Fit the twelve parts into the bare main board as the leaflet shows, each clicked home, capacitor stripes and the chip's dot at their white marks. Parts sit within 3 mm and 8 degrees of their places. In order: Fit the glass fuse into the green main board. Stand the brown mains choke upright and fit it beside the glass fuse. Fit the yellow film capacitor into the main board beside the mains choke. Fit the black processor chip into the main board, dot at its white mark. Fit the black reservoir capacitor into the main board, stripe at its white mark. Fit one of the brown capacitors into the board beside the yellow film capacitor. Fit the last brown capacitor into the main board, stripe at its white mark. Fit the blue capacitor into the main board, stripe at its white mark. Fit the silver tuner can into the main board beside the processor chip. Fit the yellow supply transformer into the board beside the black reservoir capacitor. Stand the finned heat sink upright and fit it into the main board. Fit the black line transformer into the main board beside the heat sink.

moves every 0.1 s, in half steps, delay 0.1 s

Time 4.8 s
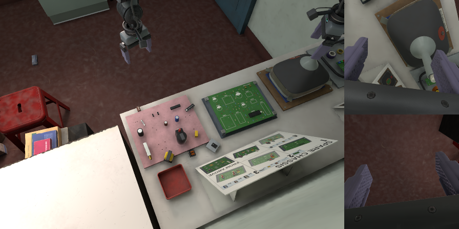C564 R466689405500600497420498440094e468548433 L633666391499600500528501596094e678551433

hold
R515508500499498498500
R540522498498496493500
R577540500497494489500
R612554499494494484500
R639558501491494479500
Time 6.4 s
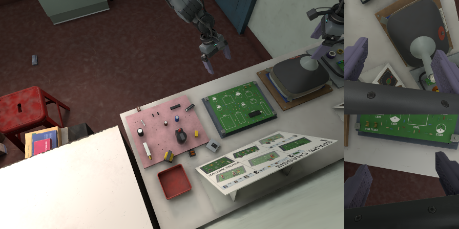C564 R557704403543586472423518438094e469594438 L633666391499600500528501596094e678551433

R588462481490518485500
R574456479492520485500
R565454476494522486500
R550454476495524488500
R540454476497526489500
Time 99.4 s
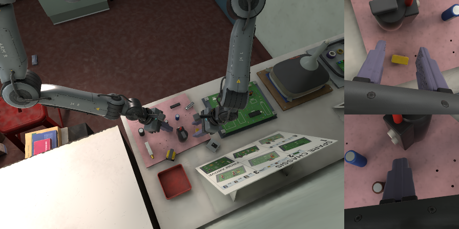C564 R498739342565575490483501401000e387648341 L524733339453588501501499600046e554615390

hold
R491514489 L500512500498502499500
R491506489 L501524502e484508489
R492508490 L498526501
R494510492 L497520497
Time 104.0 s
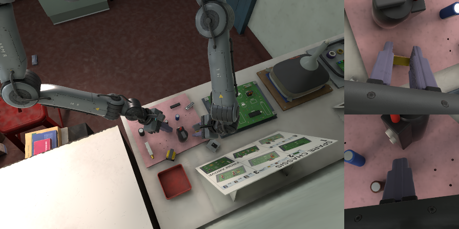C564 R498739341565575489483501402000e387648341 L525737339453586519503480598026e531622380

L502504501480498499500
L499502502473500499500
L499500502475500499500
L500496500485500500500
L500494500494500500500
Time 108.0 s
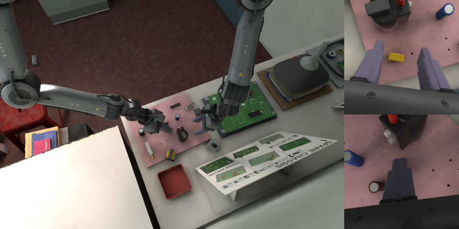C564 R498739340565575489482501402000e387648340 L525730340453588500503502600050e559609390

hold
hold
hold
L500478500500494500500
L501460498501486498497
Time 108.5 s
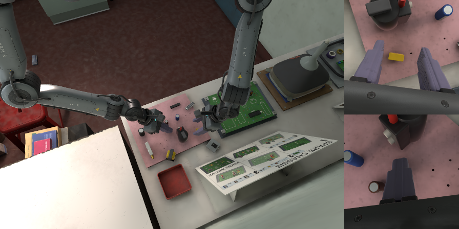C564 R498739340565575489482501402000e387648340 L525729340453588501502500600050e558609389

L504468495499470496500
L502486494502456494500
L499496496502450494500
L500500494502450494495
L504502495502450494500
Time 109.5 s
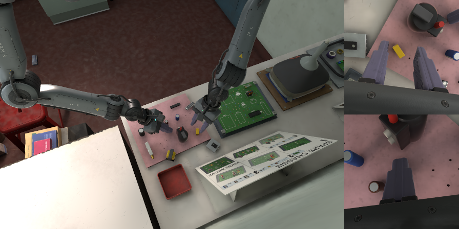C564 R498739340565575489483501402000e387648340 L526724337476593474426500567038e570610407

L503502497505450495500
L504502501507450498495
L504500499507450498500
L502504499507450498500
L501520498507454498500
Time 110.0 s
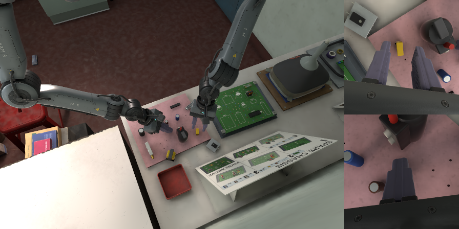C564 R498739340565575489483501402000e387648340 L528724337492596472403499524033e568614409

L502538501505462497500
L500540500502478499500
L499534502
L502522501
L502512501
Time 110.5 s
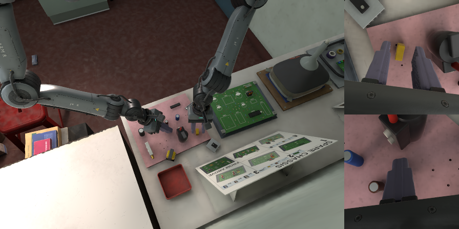C564 R498739340565575489482501402000e387648340 L528733337500597474400500501033e562621407

L500506500
hold
hold
hold
R498502499499500502500 L499514498
R498506499499500504500 L499528498500502500500
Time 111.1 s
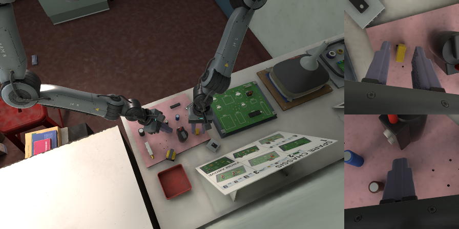C564 R498739340565575489483501402000e387648340 L528734337500597474400500502033e562622407

R498508499499500504500 L496530499
R498510499 L500522500
R498512499 L500512500
hold
hold
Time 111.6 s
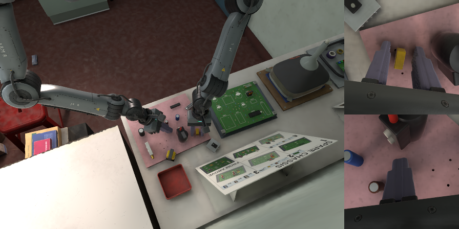C564 R498739340564576489483500402000e387648340 L527740337499597474400500503033e558625406

L501498502500500500467
hold
L502500501
hold
hold
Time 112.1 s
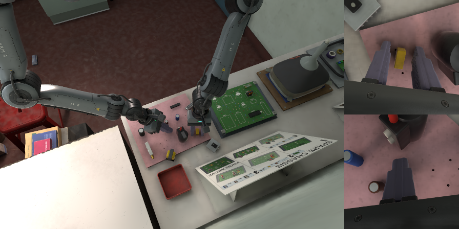C564 R498739340564576489483500402000e387648340 L527740337499597474400500503033e558625406

hold
hold
hold
hold
hold
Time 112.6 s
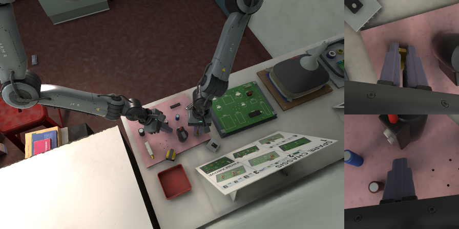C564 R498739340564576489483500402000e387648340 L528740337499596474400500503011e558624406

hold
hold
R498516499
R498520499 L500500500
R498524499 L500500500501500502500
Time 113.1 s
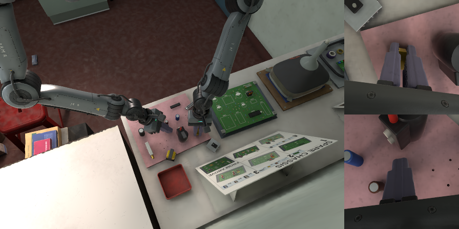C564 R498739340564576489483500402000e387648340 L528740337499596474400499503011e558624406

R498526499 L500500500502500507500
L500500500502500509500
L500498500501500511500
L502498501499500512500
L502498501499500512500
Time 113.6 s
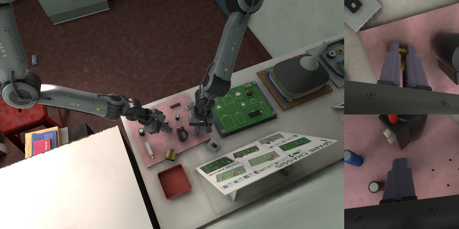C564 R498739340564576489483500402000e387648340 L528740337494597475400495503011e559624406

L502498501501500513500
L502498501501500513500
L502498501501500513500
L502498501498498514500
L502498501498498514500
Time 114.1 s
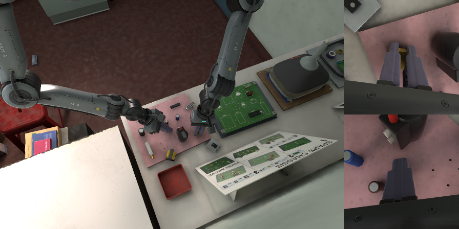C564 R498739340564576489483500402000e387648340 L528740337487596475401487503011e560624407

L502498501501500513500
L502498501501500513500
L504498501498500514500
L504498501498498514500
L504498501499498512500
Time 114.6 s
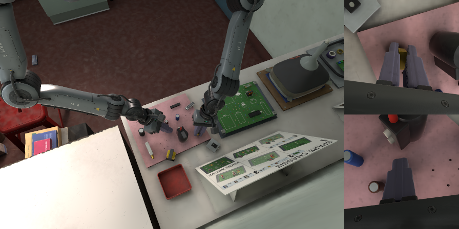C564 R498739340564576489483500402000e387648340 L528740337478594475403478503012e560624408

L504498501500500508500
L504498501500500506500
hold
hold
R498528499 L504498501498498506500
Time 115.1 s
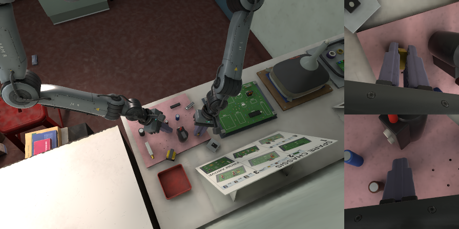C564 R498739340564576489483500402000e388648340 L528740337474593475404474503013e560624408

R498530499 L506498502499498510500
L506498502499500512500
L506498502499500510500
L508498502499500510500
L508498500499500510500
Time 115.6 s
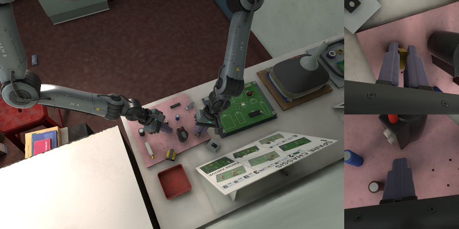C564 R498739340565575489483500402000e388648340 L528740337469592475405469503013e560624408

L508498500497498510500
L508496500497498510500
L510496501499500510500
L510496501499500510500
L510496501499500510500
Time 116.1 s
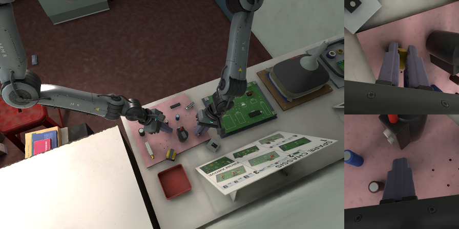C564 R498739340565575489483500402000e388648340 L528739337463590475407463503013e559624408

L510496501499500510500
L510496501498500508500
L510496501498500508500
L510496501499500510500
L510496501500500508500
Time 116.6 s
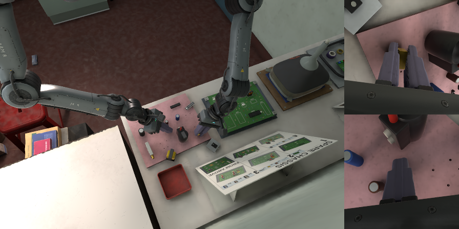C564 R498739340565575489483500402000e388648340 L528739337457587475410457503014e559625407

L510496501498498506500
hold
hold
hold
R498532499 L510498501499500504500
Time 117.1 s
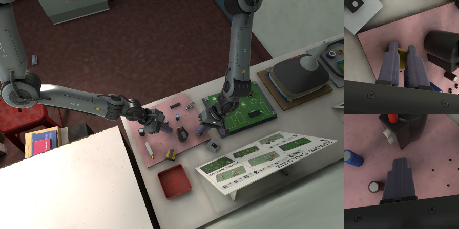C564 R498739340565575489483500402000e388648340 L528739337455586475411454502013e558625407

hold
L510498501499500504500
L512498501498500506500
hold
L512498501499500504500
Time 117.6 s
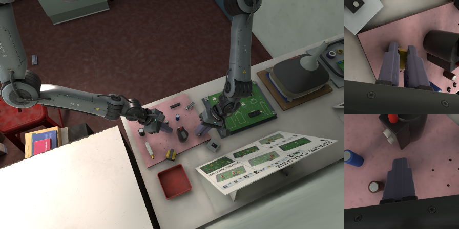C564 R498739340565575489483500402000e388648340 L528739337452584475413451502013e558625406

L512498501499500504500
L512498501499500504500
L512498501499500504500
L510500501499500504500
L508500502499500504500
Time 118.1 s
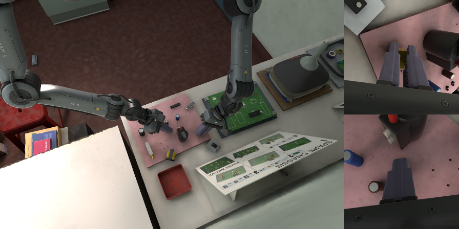C564 R498739340565575489483500402000e388648340 L529739336450583475414448502012e557625406

L508500502
L508500502499500502500
L508500502499500504500
L508500502
L508500502499500502500
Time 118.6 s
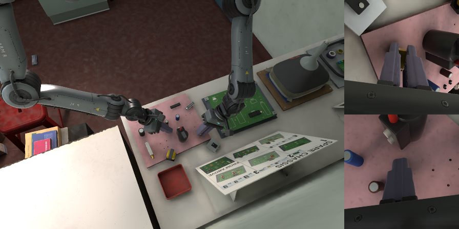C564 R498739340565575489483500402000e388648340 L530739336447581475416445502011e557626405

hold
L506500502500500500500
hold
L506502502
hold
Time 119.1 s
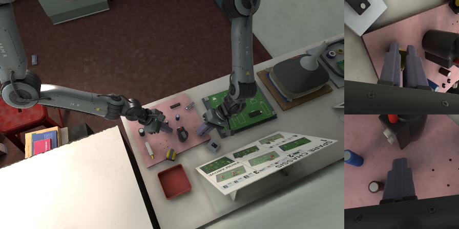C564 R498739340565575489483500402000e388648340 L530738336445580475417444502011e556626405

L503502503
hold
hold
hold
L505498504
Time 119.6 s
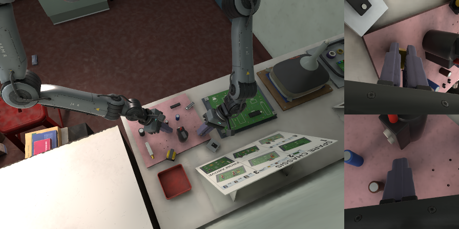C564 R498739340565575489483500402000e388648340 L530738336445580475417444502011e556626405

L505496504
L506494502
L504492501
L504492501
L503496503
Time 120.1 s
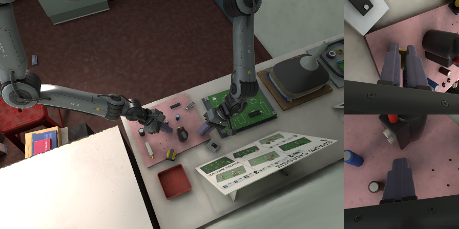C564 R498739340565575489483500402000e388648340 L531737336445580475417444502011e557625405

L503498503
hold
hold
hold
hold
L503500503
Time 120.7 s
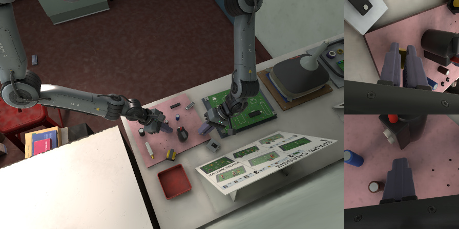C564 R498739340565575489483500402000e388648340 L531736336445580475417444502011e558624406

L505500505
hold
hold
hold
R498504499 L502472501
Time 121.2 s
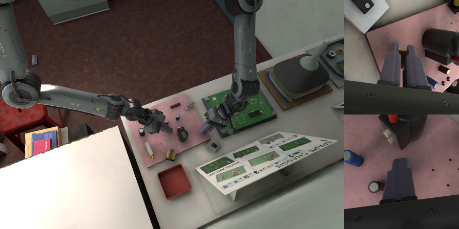C564 R498739340565575489483500402000e388648340 L532736337445580475417444502011e558624406

R496472499 L505444504500498500500
R493428494501506502500 L526436511500482494500
R483406487504512501500 L544442520501462488500
R456420471512528503500 L566464531502446484500
R430442452517546505500 L577490536503438482500
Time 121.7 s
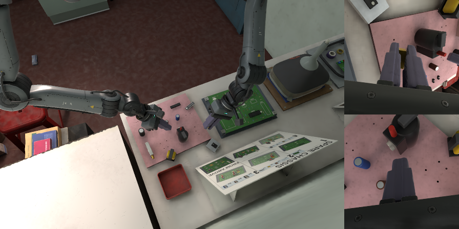C564 R496726339562577487478501402000e381644336 L537723339454583468415449490011e570618421

R414456441522554504500 L581502539505434483500
R411462438523558500500e426474513 L582504541509432482500
R413460439519560497500 L584504542511432482500
R414456443516558496500 L583504545513432483500
R415450446514556495500 L580504549514432485500
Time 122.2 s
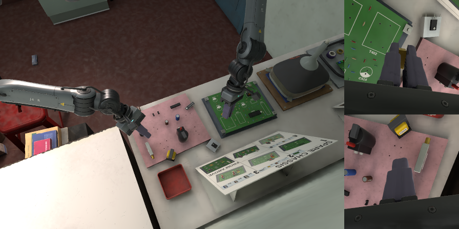C564 R474712324551582473434518427000e360637338 L560722350494590457431465436011e575616441

R417444448512554495500 L580504549518432486500
R421440454510552494500 L578504548520432489500e499502489
R427438457506550493500 L578502550519432491500
R435438464504546493500 L577502552520432495500
R442438470502542492500 L573506553521434498500
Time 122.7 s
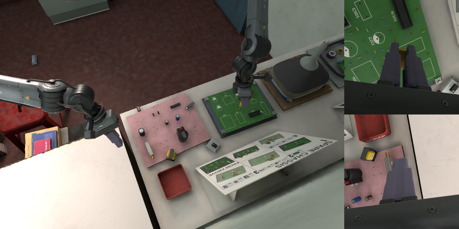C564 R451696311538583459409528471000e344624338 L583722364527594480484484403011e575616443

R449442474500536492500 L566516547521440499500
R454446477500532494500 L554528539518448501500
R463456484499526496500 L527534524512468501500
R472466488499520496500 L506532508
R485482494501512498500 L498524501
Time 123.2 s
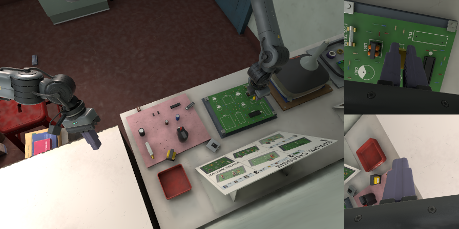C564 R438681304529581448406535502000e335612337 L598727375530595510533500406011e570621432

R495496496500504500500 L498514499
L502508501
hold
L498502499
hold
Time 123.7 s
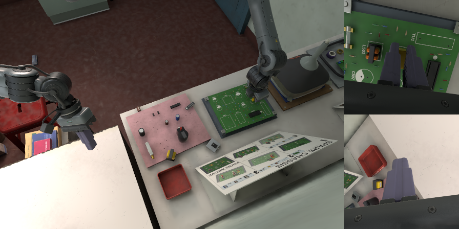C564 R435678303527580447407536507000e334610337 L598731376530595511534500406011e569623431

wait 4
L498500499
hold
L498500499
hold
hold
L500506500
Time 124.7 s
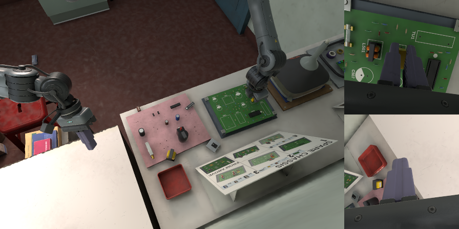C564 R435678303527580447407536507000e334610337 L598731375530595511533500406011e569623431

L502512501
L500512500
L500510500
L500512500
R500500500 L500512500
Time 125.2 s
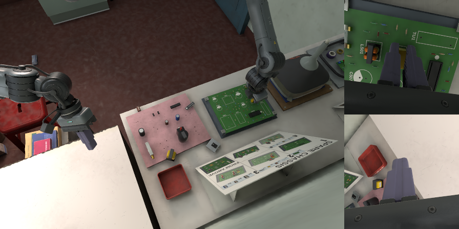C564 R436678303527580447407536507000e334610337 L598733375530595511533500406011e568624430

L500512500498500499500
hold
L498508499
hold
L498504499
L498502499
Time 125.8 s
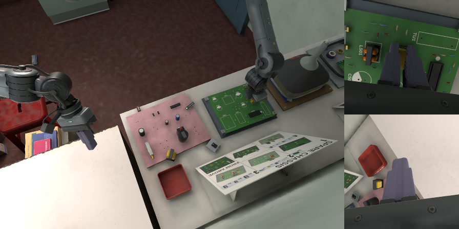C564 R436678303527580447407536507000e334610337 L598734375531595511533500406011e568624430

L498502499500500500513
hold
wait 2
L500494500
L500472500
L498450499500504500500
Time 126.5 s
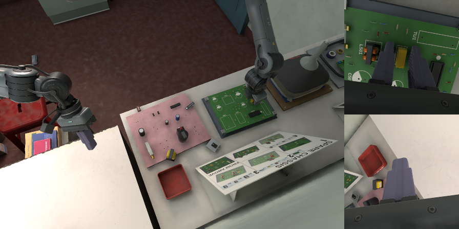C564 R436678303527580447407536507000e334610337 L598734375531595511533500406024e568624430

L484444498501522498500
L464450496502542494503
L447472496502558492500
L439492494500566492500
L438500493500570492500
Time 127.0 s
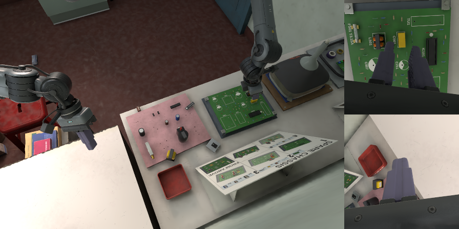C564 R436678303527580447407536507000e334610337 L591722374536593501505500400024e574618439

L438500493498570491500
L436500491496570493500
L434500492496570493503
L434498490493570494500
L432498490493570494500
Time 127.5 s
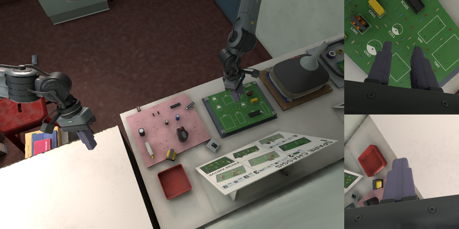C564 R436678303527580447407536507000e334610337 L573722372535590475441500419030e577612448

L434498492491570494500e508482508
L432500492490570497500
L431500494490570497500
L427500495490570497503
L427498495490570499500
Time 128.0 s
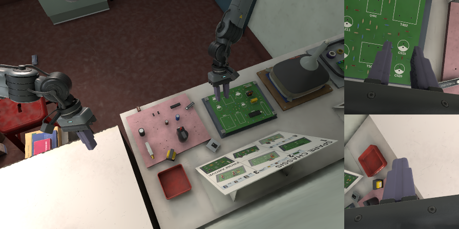C564 R436678303527580447407536507000e334610337 L554721370514586451404500473030e578608450

L429498495491570502504
L428498499491570502500
L427500501491570504500
L427500501493568504500
L429504501493568504500e502500453
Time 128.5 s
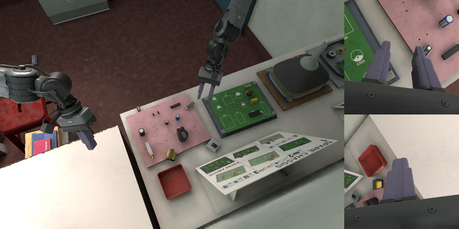C564 R436678303527580447407536507000e334610337 L533721370477581446408500539034e579607448

L441528503495558505500
L456548502496542505503
L474548503499522504500
L493536502500508500500
L502524501
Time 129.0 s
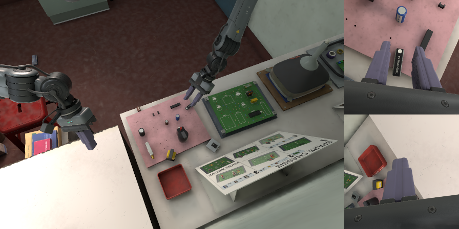C564 R435678303527580447407536507000e334610337 L519729370452577459435500576034e577612435

L502514501
L500506500
hold
hold
hold
hold
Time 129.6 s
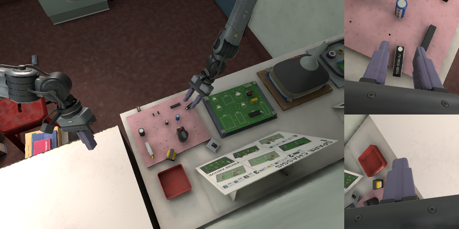C564 R436678303527580447407536507000e334610337 L519733371452578459435500576037e575615434

L500512500500498500500
L500526500500496500500
L498526499
L500520500
hold
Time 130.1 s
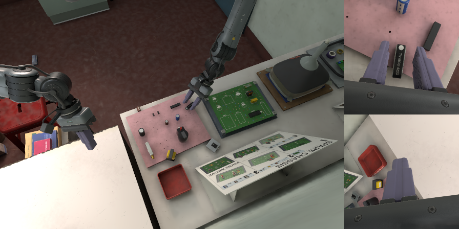C564 R435678303527580447407536507000e334610337 L519737370453578459434500575037e573617433

hold
L500500500
L500502500500500500463
hold
L500500500
hold
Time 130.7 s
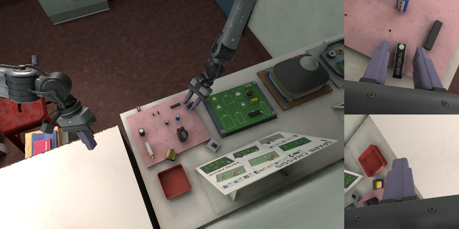C564 R436678303527580447407536507000e334610337 L519738371452578459434500575031e572619433

hold
hold
hold
hold
L500472500
L502444499500498500500
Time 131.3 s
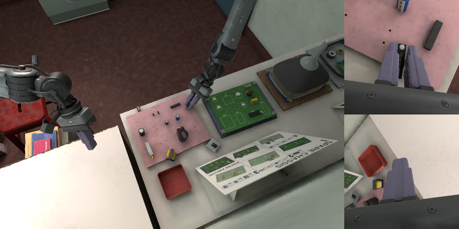C564 R435678303527580447407536507000e334610337 L519738371453578459434500575014e572618433

L518430495500484500500
L534432491500468500500
L552456485500450500500
L563484480499436502500
L567496481499432502500e494506529
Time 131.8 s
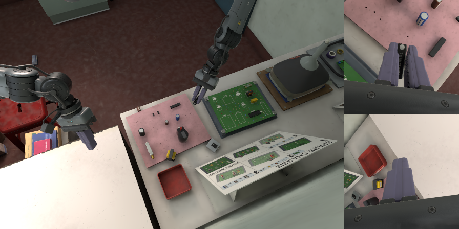C564 R436678303527580447407536507000e334610337 L528722368467578447415500552014e578609443

L571500482498430499500e492510521
L575500483499430498500
L572502486501430498500
L572502486500430500500
L572502488500430500500
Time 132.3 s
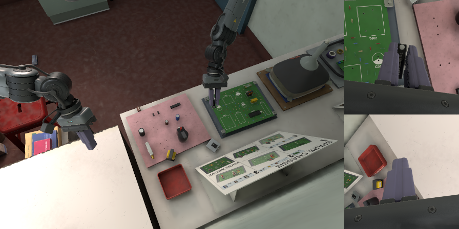C564 R436678303527580447407536507000e334610337 L548722363507578438401500488014e576612449

L571500490501430498500
L571500490501430498500
L571500492500430500500
L568502494500430500500
L568502494502430499500
